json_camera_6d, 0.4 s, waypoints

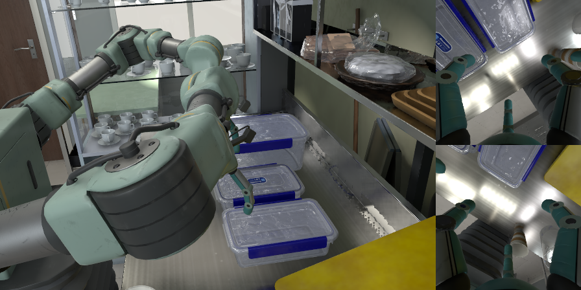R -9 107 732, 1 79 61, 15 60 -78, 124, tips 0 -70 147, 61 35 147, -60 35 146. L -9 21 909, 9 98 20, 14 19 -97, 124, tips 0 70 147, 61 -35 147, -60 -35 146. Base. Camera 645, -5 -90 -43
{"right": {"position": [-0.009, 0.107, 0.732], "rotation": [0.988, -0.104, 0.111, 0.151, 0.602, -0.784], "gripper": 0.124, "thumb": [0.000, -0.070, 0.147], "index": [0.061, 0.035, 0.147], "middle": [-0.060, 0.035, 0.146]}, "left": {"position": [-0.009, 0.021, 0.909], "rotation": [0.987, -0.115, 0.116, 0.136, 0.185, -0.973], "gripper": 0.124, "thumb": [0.000, 0.070, 0.147], "index": [0.061, -0.035, 0.147], "middle": [-0.060, -0.035, 0.146]}, "base": [0.000, 0.000, 0.000]}

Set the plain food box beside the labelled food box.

{"done": true}
